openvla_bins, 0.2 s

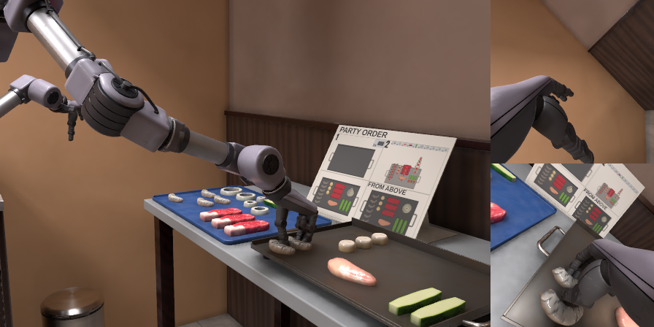R 113 180 1114, 0 98 17, 85 -9 51, 22, tips 15 26 124, 22 63 125, 5 65 125, -12 42 57, -28 40 52. L -580 -123 1691, -2 78 62, -30 59 -75, 96, tips 15 12 123, 26 -105 124, 5 -106 125, -16 -106 122, -40 -102 103. Base. Camera 1261, 0 -98 -17

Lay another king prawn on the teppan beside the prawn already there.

128 128 128 128 128 128 74 128 126 128 128 131 128 128 129 128 128 128 128 128 128 128 128 128 128 128 128 128 255 128 128 128 128 128 128 128 128 128 128 128 128 128 128 128 128 128 128
